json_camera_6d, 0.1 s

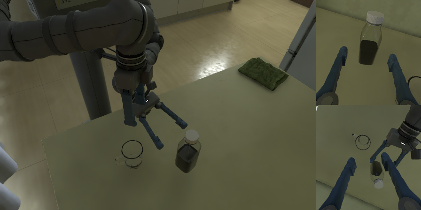R -62 14 595, -2 68 73, 27 -70 66, 66. L 47 100 731, 66 73 -19, -71 51 -49, 104. Camera 703, 2 -68 -73
{"right": {"position": [-0.062, 0.014, 0.595], "rotation": [-0.963, -0.212, 0.166, 0.268, -0.700, 0.662], "gripper": 0.066}, "left": {"position": [0.047, 0.100, 0.731], "rotation": [0.265, -0.458, -0.849, -0.707, 0.506, -0.494], "gripper": 0.104}}

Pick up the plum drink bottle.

{"right": {"position": [-0.062, 0.014, 0.595], "rotation": [-0.963, -0.212, 0.166, 0.268, -0.700, 0.662], "gripper": 0.066}, "left": {"position": [0.050, 0.104, 0.730], "rotation": [0.266, -0.459, -0.848, -0.707, 0.505, -0.495], "gripper": 0.104}}
